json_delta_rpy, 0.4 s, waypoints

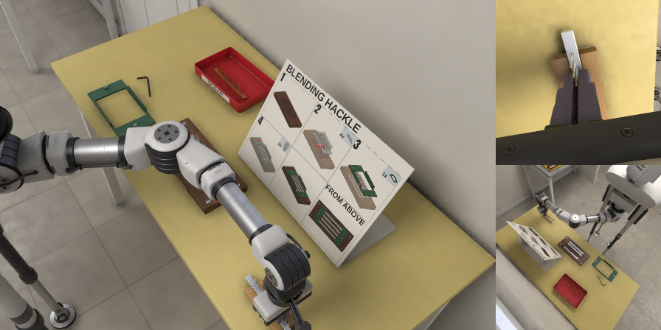R 576 -546 35, 0 1 -100, -100 1 0, 3. Base. Camera 298 -818 1008, 37 51 -78, 81 -58 0

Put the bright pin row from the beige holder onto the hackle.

{"arm": {"position": {"x": 2.8, "y": 15.1, "z": 53.4}, "grip": 0.00}}
